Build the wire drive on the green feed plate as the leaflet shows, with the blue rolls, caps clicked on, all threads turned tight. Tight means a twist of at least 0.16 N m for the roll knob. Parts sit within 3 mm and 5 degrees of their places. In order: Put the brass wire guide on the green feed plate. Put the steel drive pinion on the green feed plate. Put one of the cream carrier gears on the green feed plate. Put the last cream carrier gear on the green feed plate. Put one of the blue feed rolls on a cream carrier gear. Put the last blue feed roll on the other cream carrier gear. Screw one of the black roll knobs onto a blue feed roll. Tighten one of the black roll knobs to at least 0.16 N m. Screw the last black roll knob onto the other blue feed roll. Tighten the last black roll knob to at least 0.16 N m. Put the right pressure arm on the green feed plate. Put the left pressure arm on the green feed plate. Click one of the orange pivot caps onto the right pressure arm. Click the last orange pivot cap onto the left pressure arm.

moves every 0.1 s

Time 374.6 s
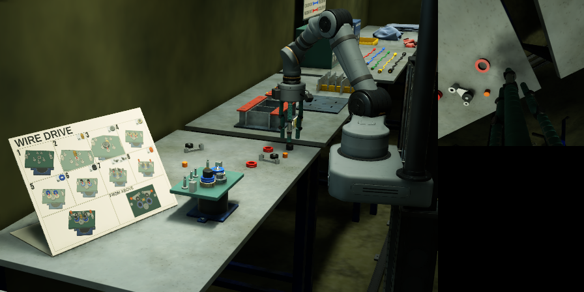C518 R570657786500600500517500599048e599551746

R501512501500500500492
R501515501
R500514501500500500492
R500511500
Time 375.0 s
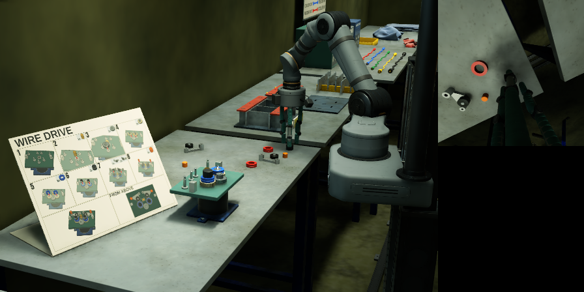C518 R570662787500600500517500599039e597553748

R500507500
R500504500
hold
hold
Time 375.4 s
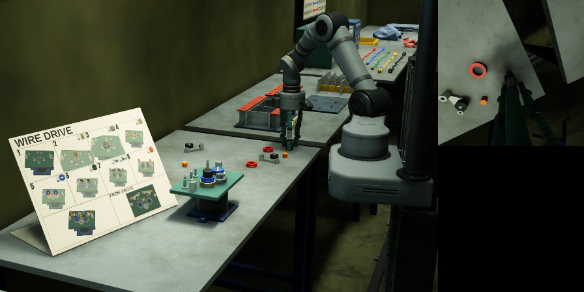C518 R570665787500600500517500599035e597554749

R500500500500500500487
hold
hold
hold
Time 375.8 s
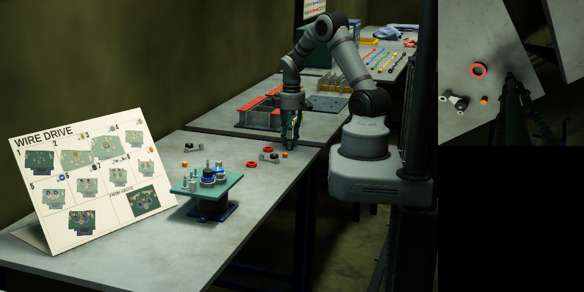C518 R570665787500600500517500599027e597554749

hold
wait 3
R500490498502500501500
R498481494504500502500
R493475481508500503500
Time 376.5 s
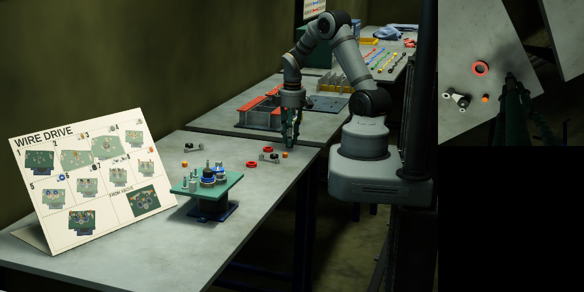C518 R570661786499600503517497598027e599551745

R486474469510499504500
R481475460511499505500
R479478456510499506500
R479482454508499507500
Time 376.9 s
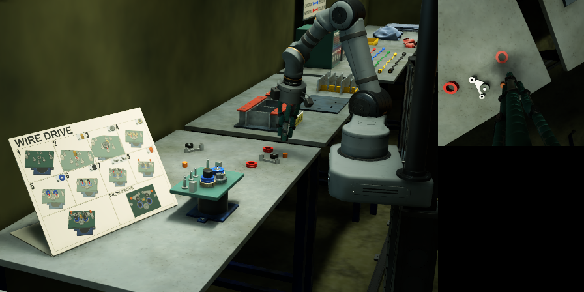C518 R563650770491598520517482597027e605541726

R479484453506499508500
R478486452505498508500
R477487452503498507500
R476488452499498505500
